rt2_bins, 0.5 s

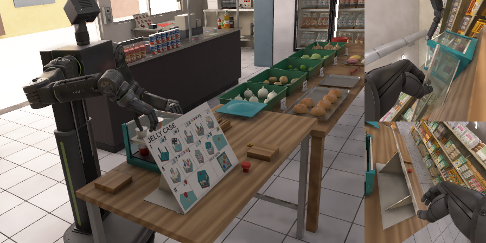R 575 -418 294, 0 0 -100, 90 43 0, 20, tips 12 23 104, 18 56 105, 4 56 106, -10 56 102, -24 57 92. L 426 177 74, 60 -63 -49, -5 58 -81, 1, tips 13 -29 104, 17 -43 106, 3 -42 104, -11 -38 102, -23 -39 92. Base. Camera 1144 -1417 763, -37 85 -37, 93 37 -8

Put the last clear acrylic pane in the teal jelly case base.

0 128 128 128 128 128 128 191 128 128 128 128 128 128 128 128 128 128 128 128 128 128 128 127 130 138 159 144 129 255 127 127 128 128 128 128 128 129 128 129 130 128 128 128 128 128 128 128
